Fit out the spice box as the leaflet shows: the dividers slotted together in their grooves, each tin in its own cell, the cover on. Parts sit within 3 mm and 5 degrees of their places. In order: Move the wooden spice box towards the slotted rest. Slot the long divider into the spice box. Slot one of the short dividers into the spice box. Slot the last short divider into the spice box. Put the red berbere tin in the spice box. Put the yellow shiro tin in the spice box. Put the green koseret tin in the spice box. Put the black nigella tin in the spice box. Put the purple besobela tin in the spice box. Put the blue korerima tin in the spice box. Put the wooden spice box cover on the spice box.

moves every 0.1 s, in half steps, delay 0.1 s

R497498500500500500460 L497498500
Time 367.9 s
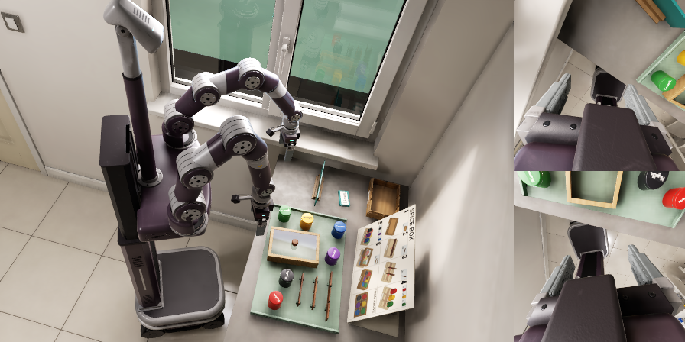C552 R531841452500600500517500401094e506720444 L563850549500600500517500402094e516741539

R499500498500494500460 L486498498
R500504497500486500460 L468498493
R499510496500474500481 L439498489
R500516493500460500500 L408498484
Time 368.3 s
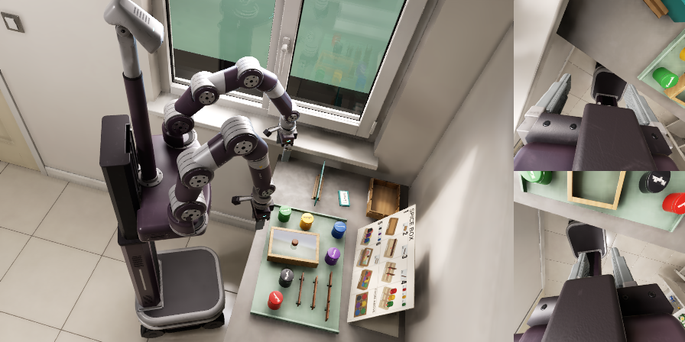C552 R532842452500600500524500403035e506720444 L559850548500600500517500402094e515740539

R501520492500446500500 L385498478500498500500
R501522492502440499500 L372498475
R503524490502438499500 L371498476
R505524489500436500500 L377498478500498503500
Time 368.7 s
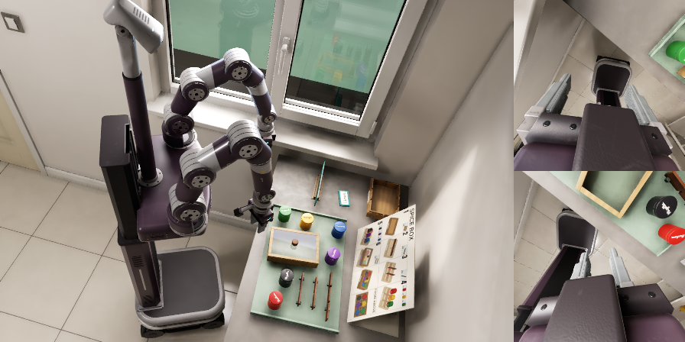C552 R532846451500600501560501420035e511723444 L535850544501600500518500402094e504731537

R503526490500436500500 L400500482
R503524490500436497500 L429500486
R503524490499438498500 L460498492
R503520490499444498500 L483498497
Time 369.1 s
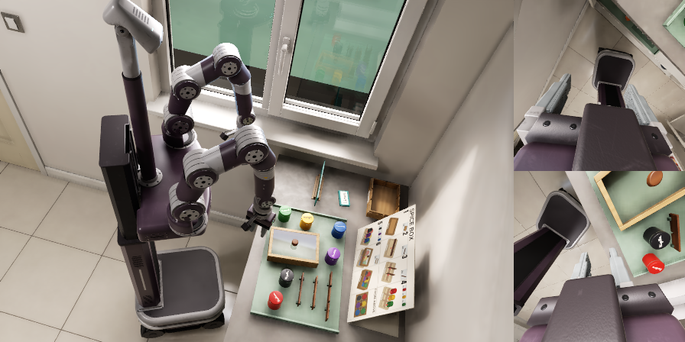C552 R533852448500600501590501456035e516728444 L516850540501600500519500402094e496726536

R503516493500456500500 L494500499
R499510496500468500500
R498506497500482500500
hold
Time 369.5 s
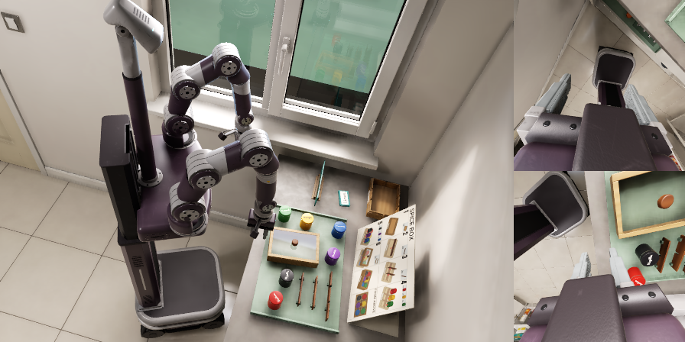C552 R534856447499600500599501485035e519731444 L515850540500600500519500402094e495725536

hold
hold
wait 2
R497498500 L497496500
R497496500
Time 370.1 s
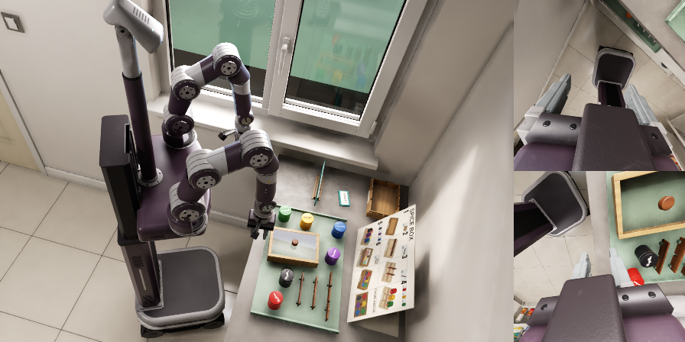C552 R534856447499600500599501486035e519731444 L515850540500600500519500402094e495725536

hold
hold
hold
B502500506
B506502518
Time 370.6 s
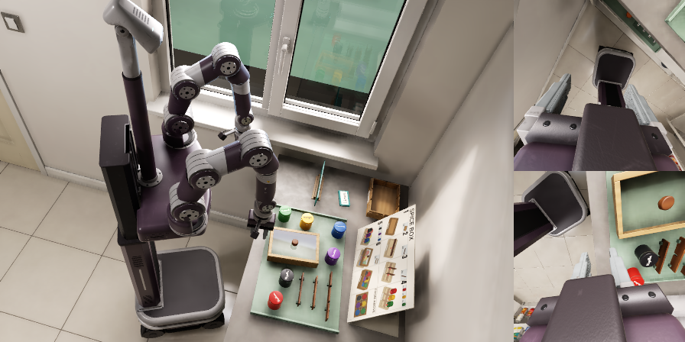C552 R534855447499600500599501485035e519731444 L515849540500600500519500402094e495725536

B510503529
B510503529
B506501518
hold
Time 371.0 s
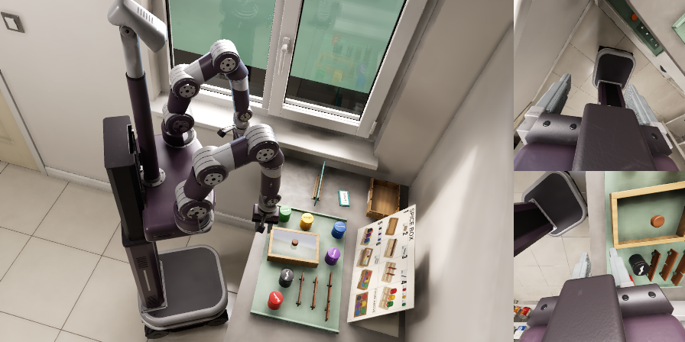C552 R538855453500600500600500491035e524731450 L514849545500600500525500403094e494725540

B501500502
R494498495 B501500503
B501500505
B502501506
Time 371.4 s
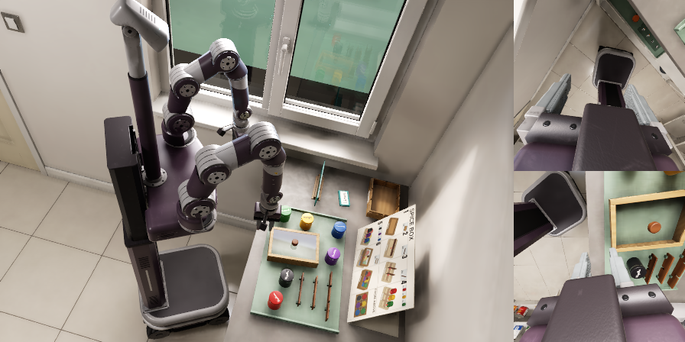C552 R540855456500600500600500494035e525731451 L513849547500600500527500404094e493725541

B503501508
B503501509
B504501511
L496498498 B504501512
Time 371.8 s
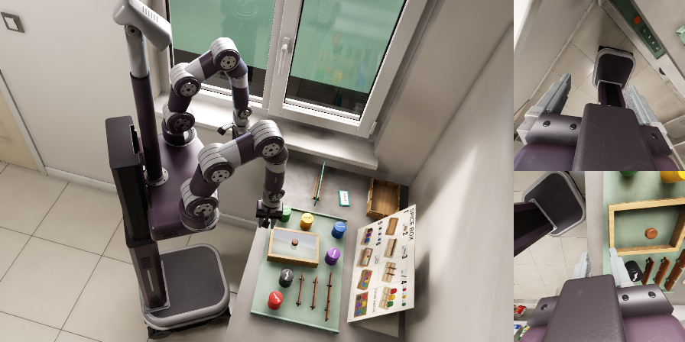C552 R542856459499600500600501496035e527731454 L513850550500600500529500404094e493725543

B504501513
B505501514
B505501515
B505501516
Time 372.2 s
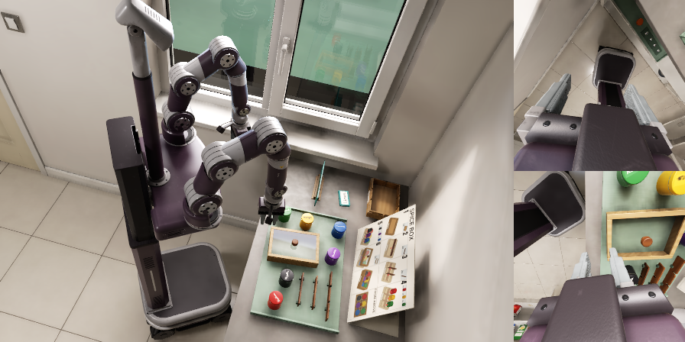C552 R544856463499600500600501500035e529731458 L512849553500600500533500406094e492725545

B506502517
B506502517
B506502517
B506501518
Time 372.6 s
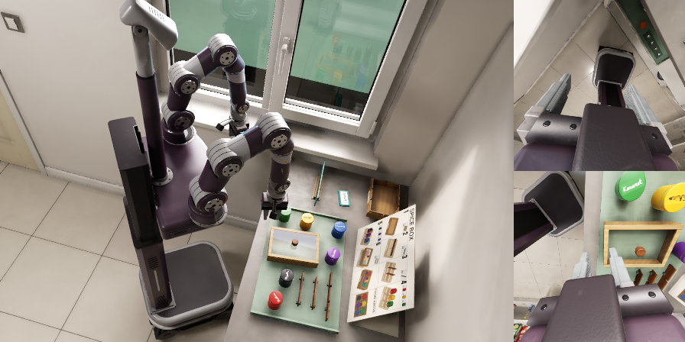C552 R547856469499600500600501505035e533731463 L510849557500600500538500407094e491725548

B506501518
B506501518
B506502518
B506502518
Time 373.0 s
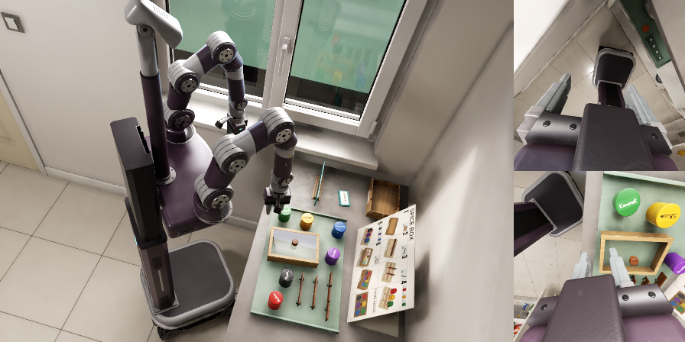C552 R549856475499600500599501510035e536731468 L508849561500600500542500409094e490725552

B506502517
B506501517
B505501516
B505501515
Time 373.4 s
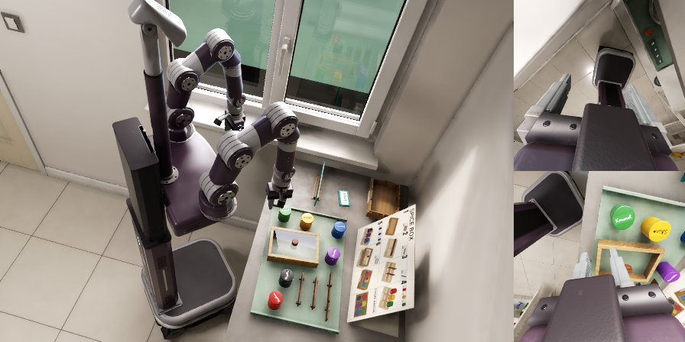C552 R552856482499600500599501515035e538731474 L506849565500600500547500412094e488725555

B505501514
B505501513
B504501512
B504501511
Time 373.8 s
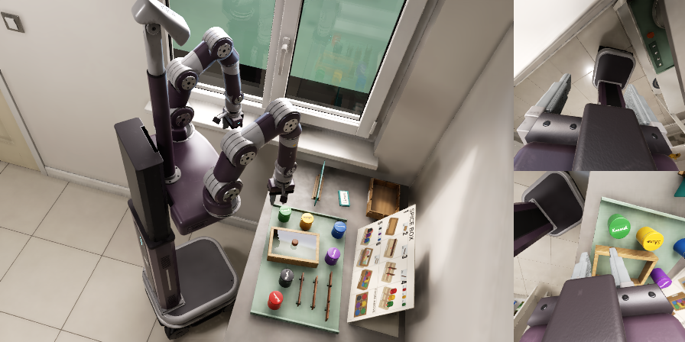C552 R553856487499600500598501519035e540731479 L505849568500600500551500414094e487725557

B503501510
B503501509
B502501507
B502501505
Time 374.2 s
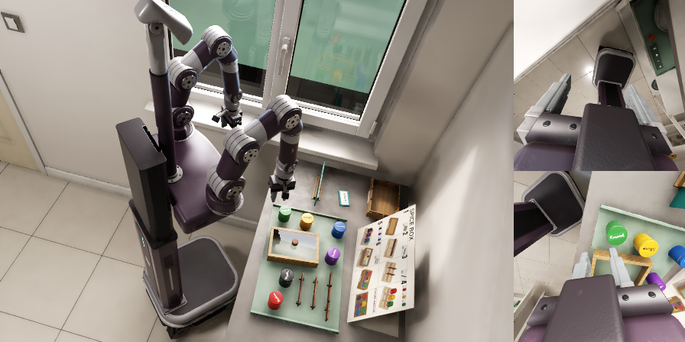C552 R554856491499600500597501522035e542731482 L503849571500600500553500415094e486725559

B501500504
hold
hold
hold
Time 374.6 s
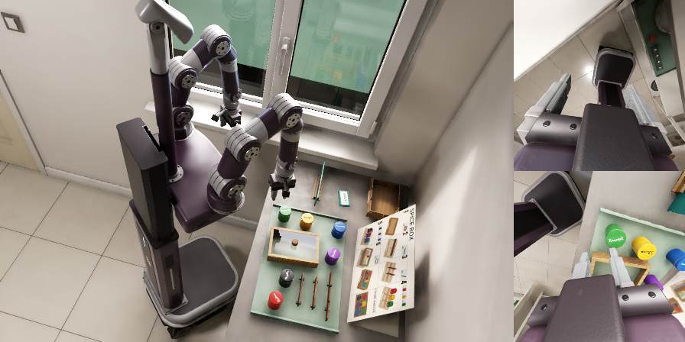C552 R555856493499600500597501524035e542731484 L503850572500600500554500416094e485725560

hold
hold
hold
hold
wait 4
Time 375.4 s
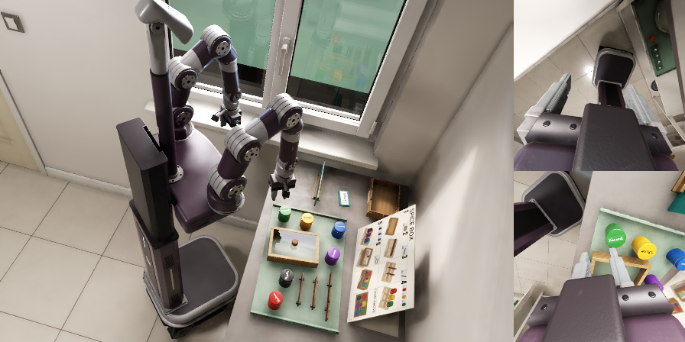C552 R555856492499600500597501524035e542731483 L503849572500600500554500416094e485725560

hold
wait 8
R506498484500506500500 L486498508500492500500
R516498467500514500500 L468498517500484500500
R527498442500524500500 L447498532500470500500
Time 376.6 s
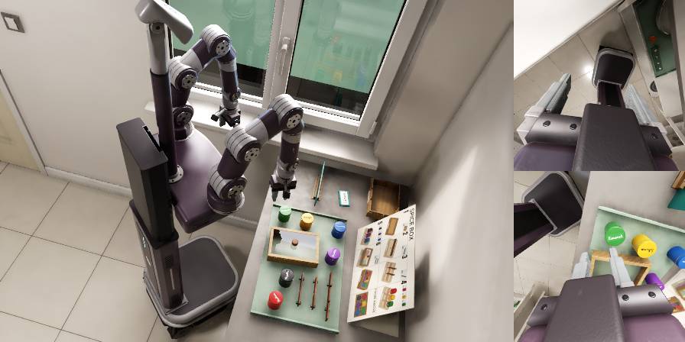C552 R556856490499600500598501521035e543731483 L501849573500600500558500418094e485725560

R539500419499534498500 L426500544500458500500
R542500400499544498500 L406500551500450500500
R541498388499548498500 L396498554501444502500
R533498379499550498500 L390498548501440502500
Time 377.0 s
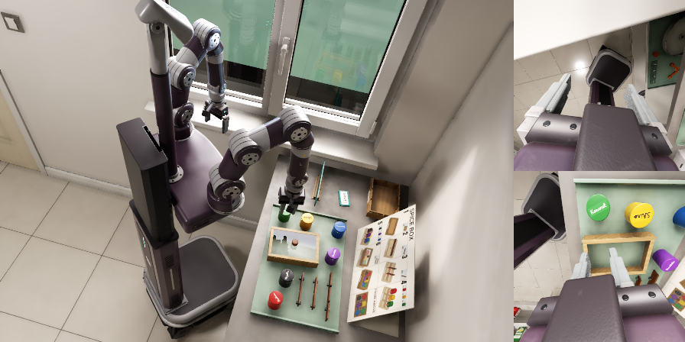C552 R564856473499600501600501494035e548731470 L485849583501600499580499440094e475724568

R523498376499552498500 L385500542502440503500
R510498375497552500500 L382500534502440503500
R500498375497552500500 L379498526501440502500
R491498382497548500500 L377498520501440502500
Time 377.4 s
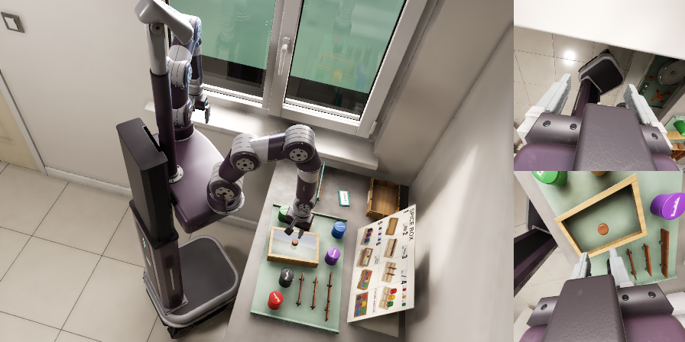C552 R568856447500600501591501458035e551732451 L461850592501600499598499480094e459724575

R485498395497542500500 L377498513501440504500
R485500423497532500500 L384500506501446504500
R489500449497522500500 L399500502500452503500
R493498473 L425500501500464503500
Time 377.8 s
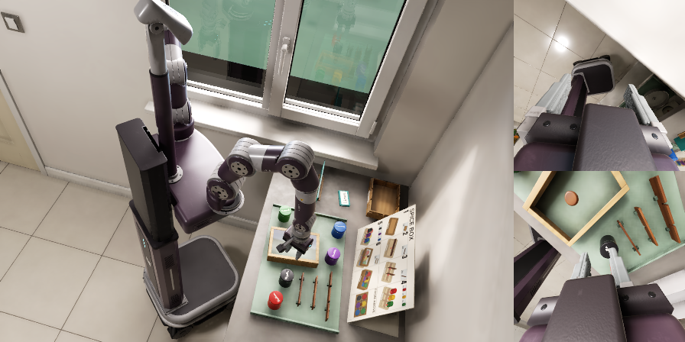C552 R566856428501600501576500435035e548732436 L436849594502600500598498521094e442724576

R498498490498504501500 L450500498500476503500
L473500500
R501500502498500501500 L490500500500496503500
hold
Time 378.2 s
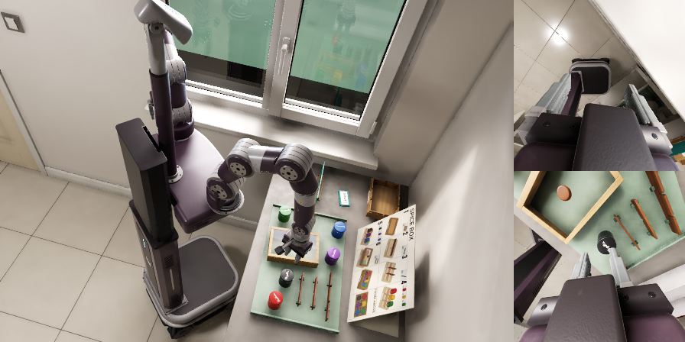C552 R565855425500600500574500433035e547732433 L427849594501600500594499535094e435725575

L500498500
B500500501
B502501508
B505504522
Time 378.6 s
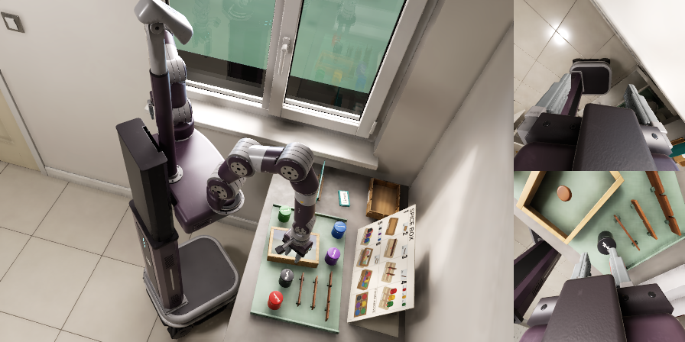C552 R566855426500600500574500433035e547732434 L427849594500600500593500536094e435725575

B507506538
B510509551
B512510562
B513512569
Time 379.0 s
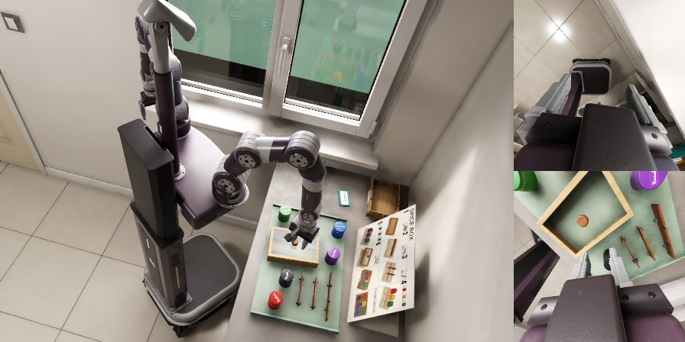C552 R574856443500600500582500442035e554732446 L416849593500600500588500547094e427725575

B514512572
B514512570
B512511564
B510509555
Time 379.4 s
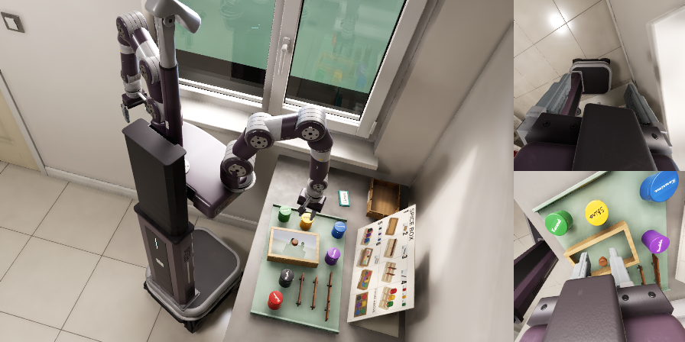C552 R583855475500600500592500461035e562732473 L397849589500600500577500564094e412725574

B509507543
R499500496 B506504528
B503502513
B504498513
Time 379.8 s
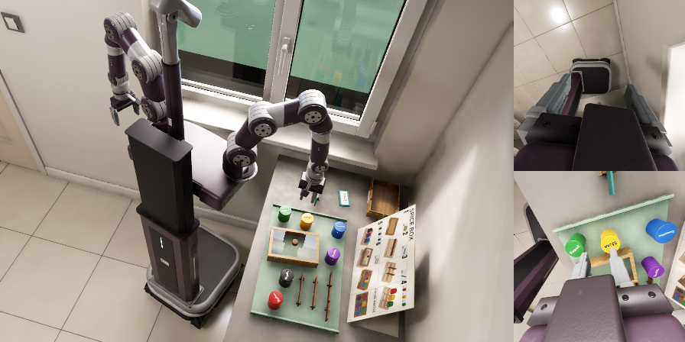C552 R585855492500600500596500471035e565732491 L387850585500600500569500572094e403725571

B511492526
B519487543
B525485556
B528483562
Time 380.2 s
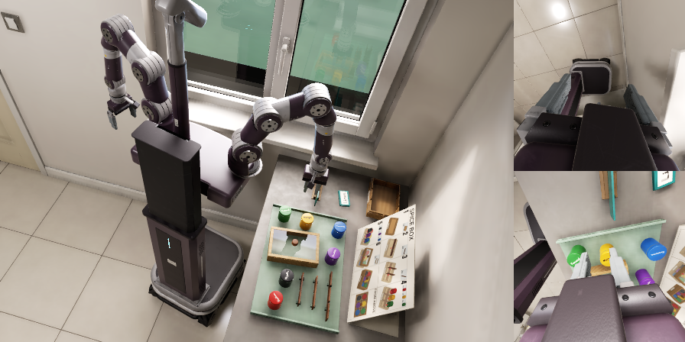C552 R591855505500600500598500480035e570732501 L386849579501600500562499578094e402725568

B527483560
B522486551
B516490537
B508495519
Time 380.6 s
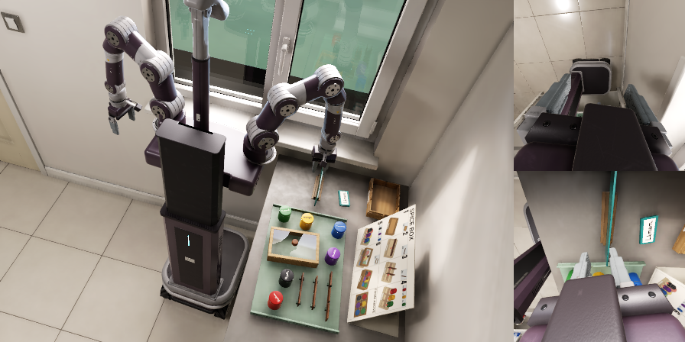C552 R601856533500600500600500496035e581732525 L387849572500600500549500587094e404725562

hold
hold
hold
hold
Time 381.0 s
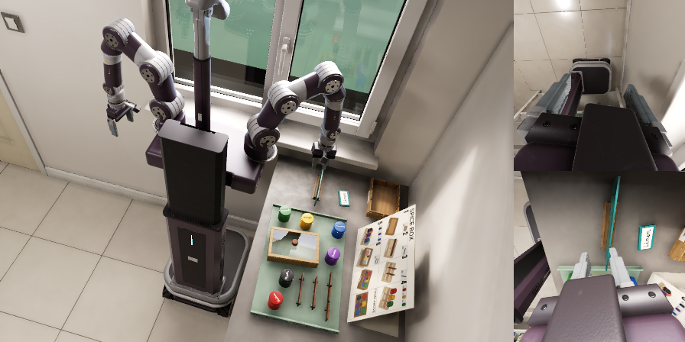C552 R601855535500600500600500498035e582732530 L386849570500600500547500588094e404725561

hold
R518500497500502500500
R536500492500504500500
R561502486500506500500
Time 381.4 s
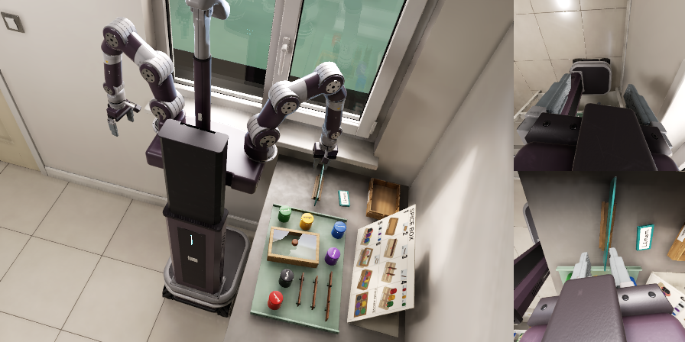C552 R603856535500600500600500497035e582733529 L386849571500600500547500588094e404725561

R587504481500508500500
R607504479500512500500
R619504478499512498500
R622504475499512498500
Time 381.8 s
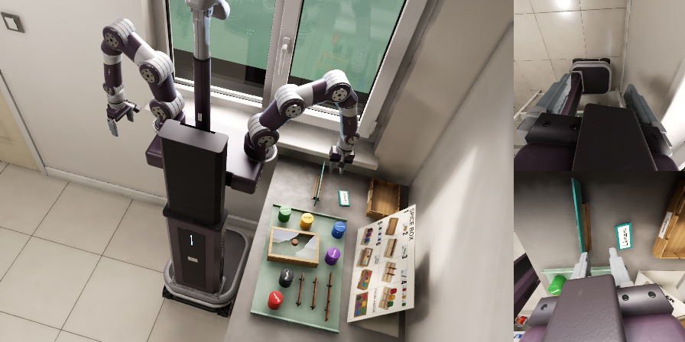C552 R622856531499600500600501490035e590737526 L386849571500600500547500588094e404725561

R622504475499514498500
R622504475499514498500
R618508476499512498500
R609524477500512497500
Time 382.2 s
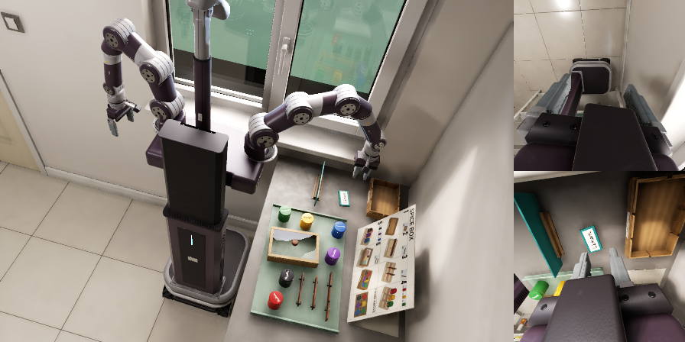C552 R648857526499600500598501481035e600749522 L386849571500600500547500588094e404725561

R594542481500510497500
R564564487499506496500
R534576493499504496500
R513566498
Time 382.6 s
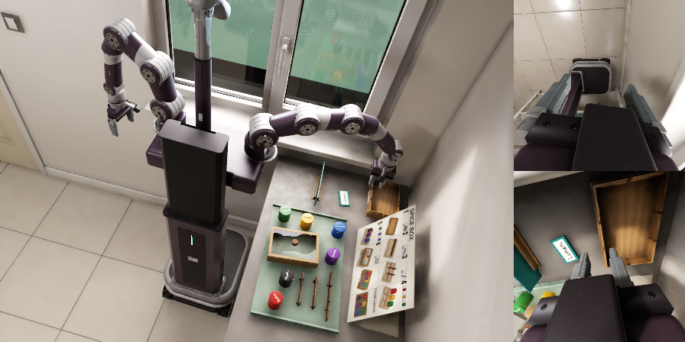C552 R665867522499600500597501476035e609768519 L386849571500600500547500588094e404725561

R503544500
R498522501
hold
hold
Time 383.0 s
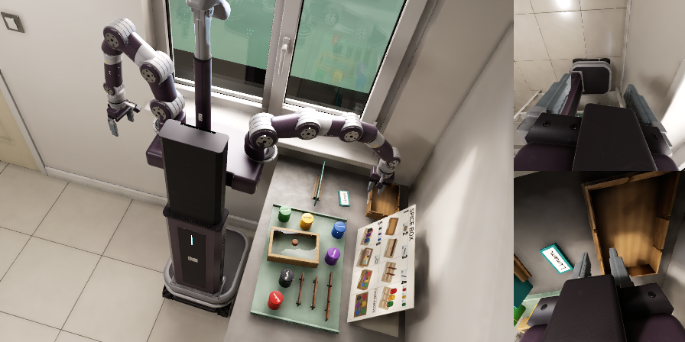C552 R667876522500600500597500475035e611779519 L386849571500600500547500588094e404725561

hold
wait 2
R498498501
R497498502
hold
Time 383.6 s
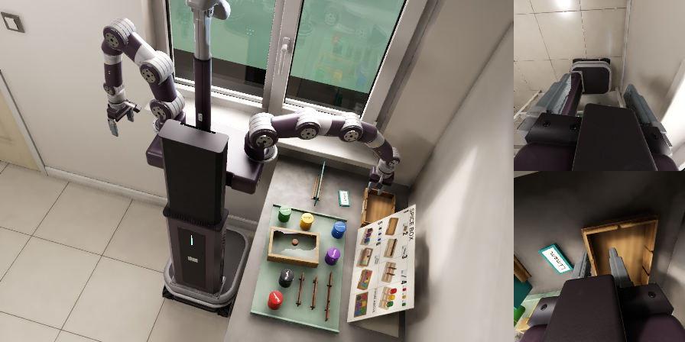C552 R667876522500600500597500475035e611778519 L386849571500600500547500588094e404725561

R498498501
hold
hold
R489498488
R480498475
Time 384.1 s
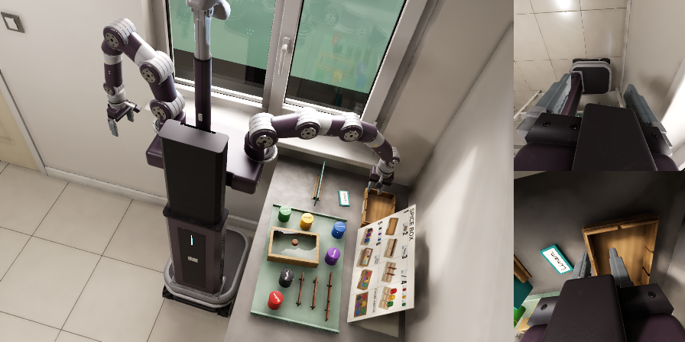C552 R666876522500600500597500475035e611778519 L386849571500600500547500588094e404725561

R470496457
R460496447
R464494452
R474496467
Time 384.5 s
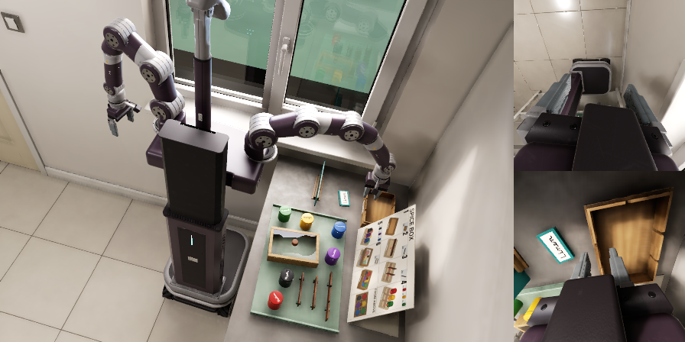C552 R660876513501600500597499475035e609773514 L386849571500600500547500588094e404725561

R487498482
hold
hold
R498498501
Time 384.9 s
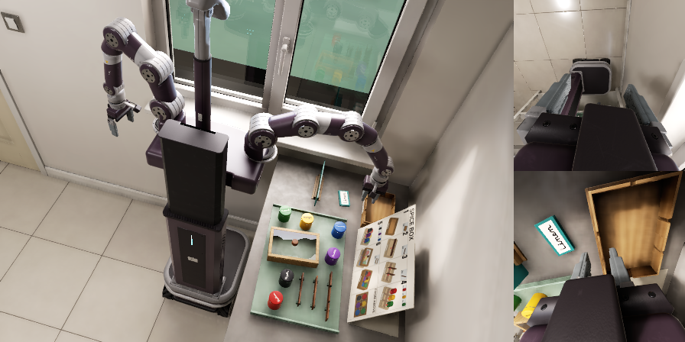C552 R658876509500600500597500475035e608770511 L386849571500600500547500588094e404725561

R498500501
R497516500500502500500
R497532500
R497546500
R500552500
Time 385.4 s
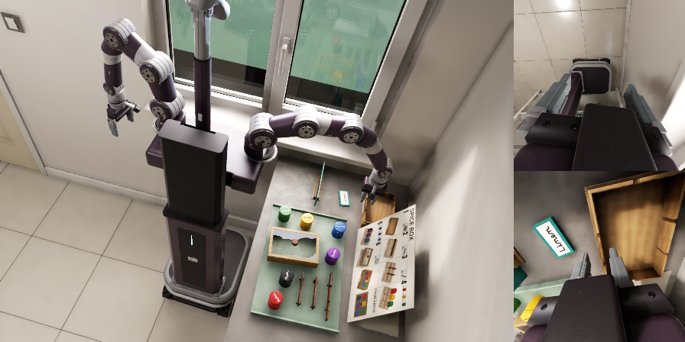C552 R657879509500600500597500474035e609773511 L386849571500600500547500588094e404725561

R500548500
R498538501
R498520501
R498506501
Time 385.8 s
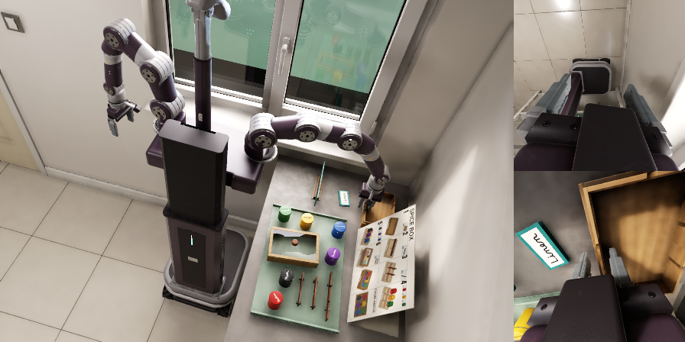C552 R658890509500600500597500474035e610782511 L386849571500600500547500588094e404725561

hold
R497498500500500500465
hold
hold
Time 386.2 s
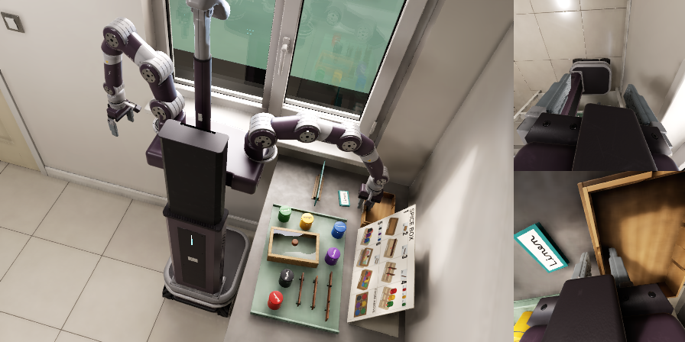C552 R657891509500600500597500474020e610783511 L386849571500600500547500588094e404725561

hold
hold
hold
R499480506
R499460513
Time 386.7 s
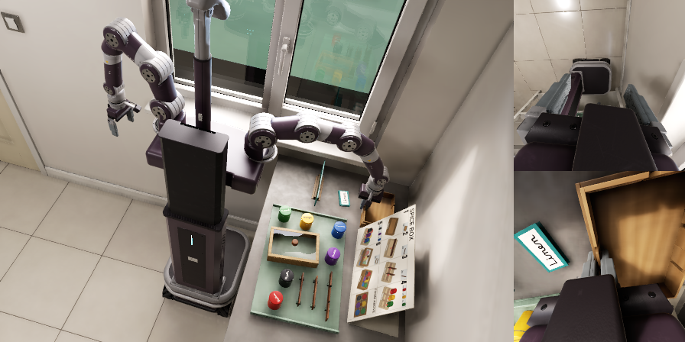C552 R657890509499600500597501474011e610783511 L386849571500600500547500588094e404725561

R495436521
R485422528
R472416530
R457418530
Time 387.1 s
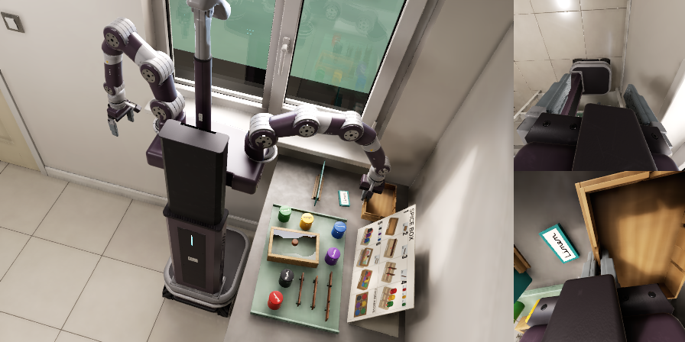C552 R655877514500600500597500474011e609772514 L386849571500600500547500588094e404725561

R442426529
R425438526
R414452524
R407462524
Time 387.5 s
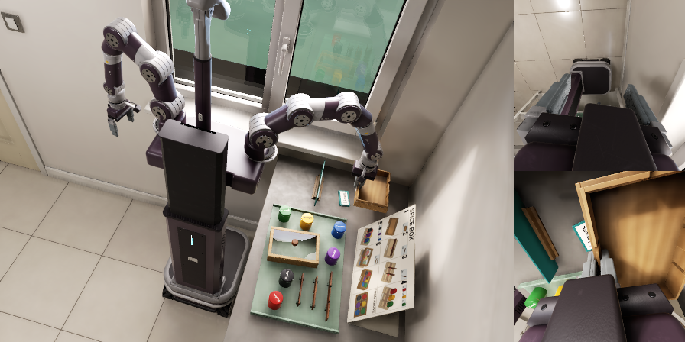C552 R642864520501600500597499474010e602753517 L386849571500600500547500588094e404725561

R404476523
R402486525
R401494526
R401496526
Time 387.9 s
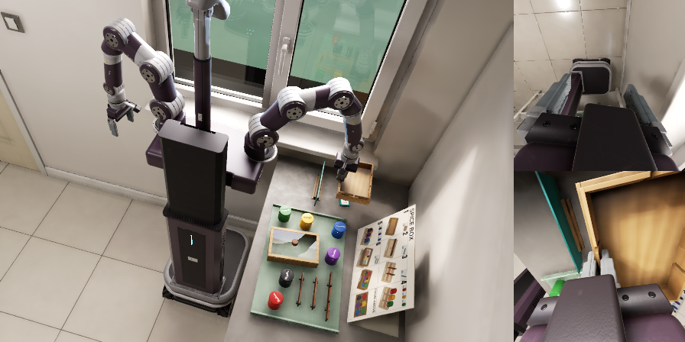C552 R622860525501600500597499474010e593742521 L386849571500600500547500588094e404725561

R402496525
R406496522
R424496517
R448498512
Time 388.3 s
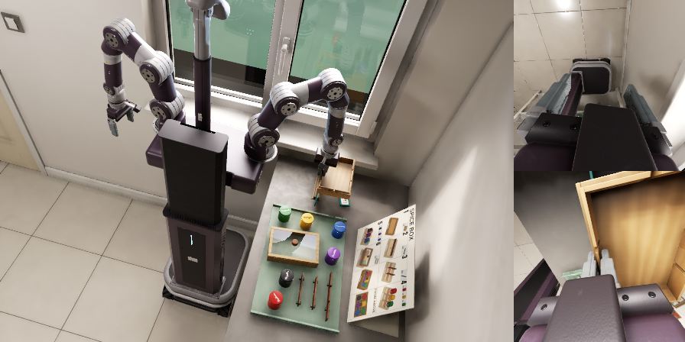C552 R602860530500600500597500474010e585736526 L386849571500600500547500588094e404725561

R473498507
R491498501
hold
hold
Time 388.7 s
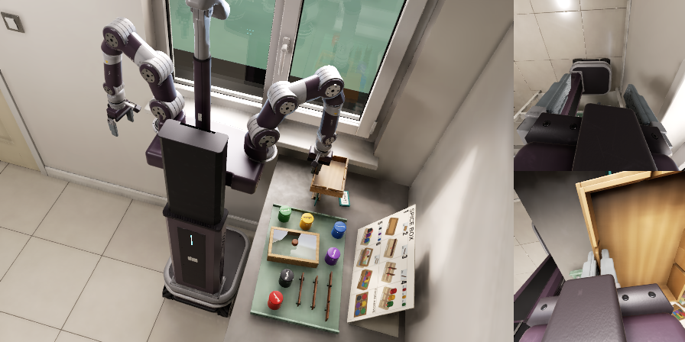C552 R597860531500600500597500474010e583735527 L386849571500600500547500588094e404725561

R500498500
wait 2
R501498504 B500500499
R500498507499498498500 B499501497
R502498510 B498501495
R502496513502498499500 B498501494
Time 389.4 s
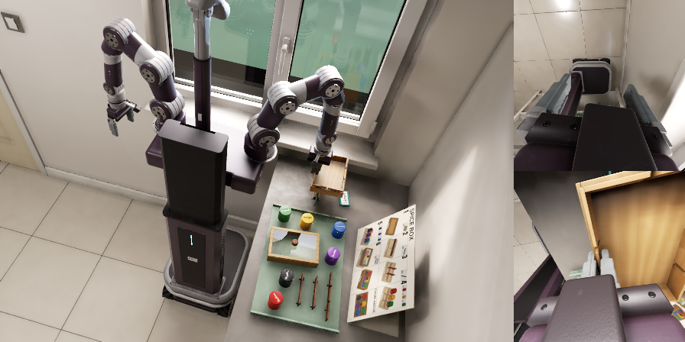C552 R597860532500600500597500474010e583735528 L386849571500600500547500588094e404725562

R501496516502496499500 B497501492
R504498519 B497502491
R503498522499496498500 B496502489
R504498527499494498500 B496502488
